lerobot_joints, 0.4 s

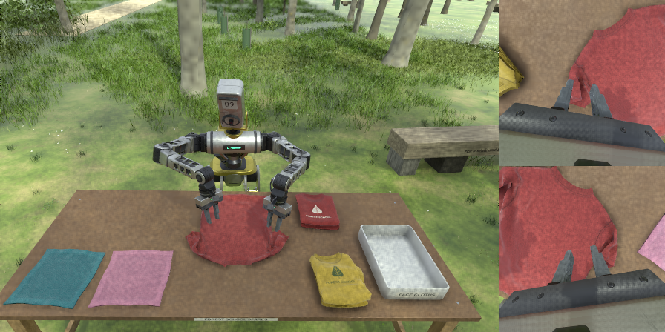R joints 109 25 -101 75 -75 80 9, 553 -101 882, 17 12 -98, 64 -77 1, 33. L joints 100 22 -87 53 -85 90 -12, 611 154 881, 15 -12 -98, -70 -72 -2, 32. Torso joints 226. Base. Camera 1556 -31 1803, -84 7 -54, 7 100 2
{"right_j1.pos": 109.4, "right_j2.pos": 25.0, "right_j3.pos": -100.8, "right_j4.pos": 75.1, "right_j5.pos": -75.3, "right_j6.pos": 80.4, "right_j7.pos": 9.2, "right_grip.pos": 30, "left_j1.pos": 100.1, "left_j2.pos": 21.6, "left_j3.pos": -87.2, "left_j4.pos": 53.4, "left_j5.pos": -85.3, "left_j6.pos": 89.7, "left_j7.pos": -11.8, "left_grip.pos": 29, "t1.pos": 226.3, "forward.pos": 0.0, "left.pos": 0.0, "turn_left.pos": 0.0}

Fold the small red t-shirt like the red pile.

{"right_j1.pos": 111.7, "right_j2.pos": 23.2, "right_j3.pos": -100.4, "right_j4.pos": 87.0, "right_j5.pos": -72.1, "right_j6.pos": 79.8, "right_j7.pos": 35.2, "right_grip.pos": 30, "left_j1.pos": 101.3, "left_j2.pos": 24.6, "left_j3.pos": -90.1, "left_j4.pos": 57.1, "left_j5.pos": -83.1, "left_j6.pos": 91.8, "left_j7.pos": 5.3, "left_grip.pos": 29, "t1.pos": 226.9, "forward.pos": 0.0, "left.pos": 0.0, "turn_left.pos": 0.0}
